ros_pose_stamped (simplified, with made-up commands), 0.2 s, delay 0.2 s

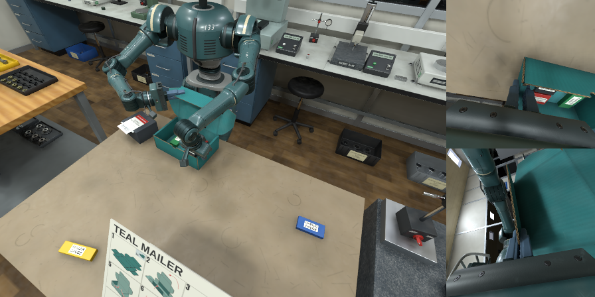R 379 27 219, -54 84 5, -7 2 -100, 2. L 554 173 61, -34 9 -94, -26 -97 0, 9. Base. Camera 1072 399 719, -65 -17 -74, -29 96 3
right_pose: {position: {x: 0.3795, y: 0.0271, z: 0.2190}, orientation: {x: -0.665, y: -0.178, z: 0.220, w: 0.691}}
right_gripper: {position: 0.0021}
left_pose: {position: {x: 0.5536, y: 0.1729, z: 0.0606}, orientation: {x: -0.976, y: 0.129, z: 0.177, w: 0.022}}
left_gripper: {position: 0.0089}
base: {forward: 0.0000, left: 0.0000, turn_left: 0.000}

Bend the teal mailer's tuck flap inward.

right_pose: {position: {x: 0.4106, y: 0.0186, z: 0.2364}, orientation: {x: -0.726, y: -0.284, z: 0.111, w: 0.617}}
right_gripper: {position: 0.0000}
left_pose: {position: {x: 0.5543, y: 0.1726, z: 0.0611}, orientation: {x: -0.976, y: 0.127, z: 0.177, w: 0.021}}
left_gripper: {position: 0.0049}
base: {forward: 0.0001, left: 0.0001, turn_left: 0.000}
